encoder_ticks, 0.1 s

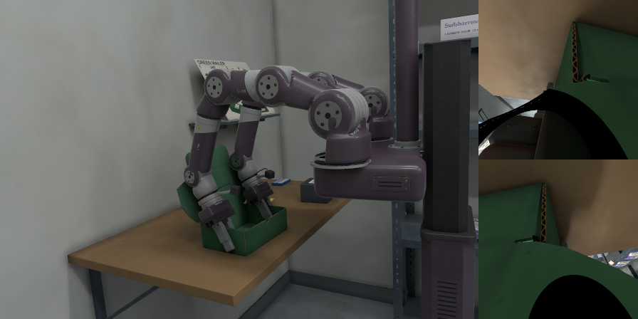R joints -12 66 2 95 12 45 8, 360 -90 29, -48 5 -88, -11 -99 0, 14. L joints -9 64 9 86 1 49 1, 385 136 25, -46 5 -88, -11 -99 0, 20. Torso joints 759. Base. Camera -152 1031 433, 48 -87 -16, -88 -47 -8
1909,2799,2072,3131,2187,2558,2135,14,1951,2777,2156,3021,2062,2602,2063,20,759,0,0,2048

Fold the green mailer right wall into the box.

1909,2829,2073,3105,2188,2573,2131,10,1953,2793,2152,3006,2066,2625,2059,20,757,0,0,2048
